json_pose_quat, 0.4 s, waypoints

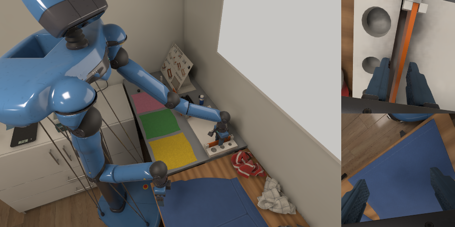R 320 -240 131, 0 0 -100, 0 100 0, 94. L 645 168 42, 0 0 -100, -42 91 0, 28. Base. Camera 434 -691 1133, -8 71 -70, 100 7 -4
{"right": {"position": [0.320, -0.240, 0.131], "rotation": [0.000, 0.000, -1.000, 0.000], "gripper": 0.094}, "left": {"position": [0.645, 0.168, 0.042], "rotation": [0.000, 0.217, -0.976, 0.002], "gripper": 0.028}, "base": [0.000, 0.000, 0.000]}

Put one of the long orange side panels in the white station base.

{"left": {"position": [0.637, 0.178, 0.091], "rotation": [0.000, 0.230, -0.973, 0.002]}}
